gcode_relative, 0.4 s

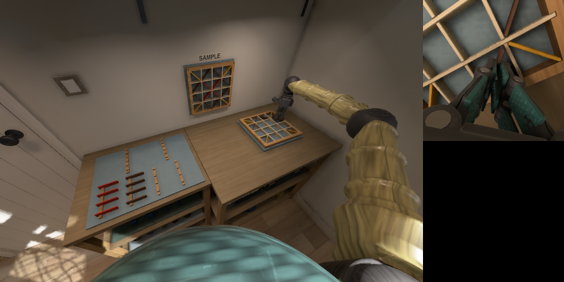R 921 -580 871, -3 2 -100, 88 -47 -3, 5. Base. Camera 132 -10 1455, 71 -8 -70, -11 -99 0

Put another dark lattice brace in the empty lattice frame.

G91 G1 X-0.4 Y0.3 Z-8.8 A0.0 B0.0 C0.0 S0.0
